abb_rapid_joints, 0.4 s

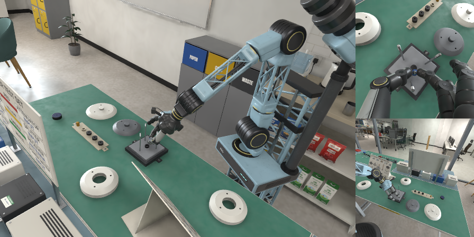R joints 8 -3 6 133 -39 26 147, 582 -93 89, 46 -30 -84, -47 -88 6, 9, tips 0 -18 175, 30 94 176, 0 14 178, -30 94 177. Torso joints 293. Base. Camera 904 725 826, -39 -72 -57, -91 40 12
MoveAbsJ [7.8,-3.5,6.1,133.2,-38.6,26.4,146.6], vmax, fine, tool0;
g_MoveTo 8.8;
Set_thumb [0.0,-17.7,175.1];
Set_index [30.3,94.1,176.0];
Set_middle [0.0,14.3,177.6];
Set_ring [-30.3,94.4,176.7];
Set_torso [292.5];
Set_base [0.0,0.0,0.0];

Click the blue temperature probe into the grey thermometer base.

MoveAbsJ [7.9,-3.3,6.2,133.4,-39.1,26.2,147.1], vmax, fine, tool0;
g_MoveTo 0.0;
Set_thumb [0.0,5.7,164.4];
Set_index [30.3,94.2,175.9];
Set_middle [0.0,-20.6,157.6];
Set_ring [-30.3,94.3,176.8];
